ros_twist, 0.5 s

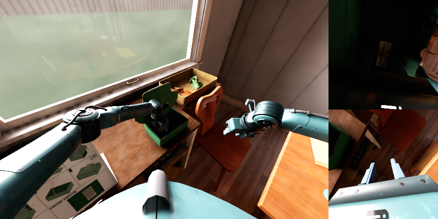R 416 -323 182, 37 -4 -93, -10 -99 0, 43. L 572 -16 38, 15 -19 -97, -79 -61 0, 49. Base. Camera 113 -4 613, 74 -3 -67, -4 -100 0

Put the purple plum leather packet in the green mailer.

right_twist: {linear: {x: 0.000, y: 0.000, z: 0.000}, angular: {x: 0.00, y: 0.00, z: 0.00}}
right_gripper: {position: 0.043}
left_twist: {linear: {x: 0.001, y: -0.002, z: -0.037}, angular: {x: 0.00, y: 0.00, z: 0.00}}
left_gripper: {position: 0.045}
cmd_vel: {linear: {x: 0.000, y: 0.000}, angular: {z: 0.000}}
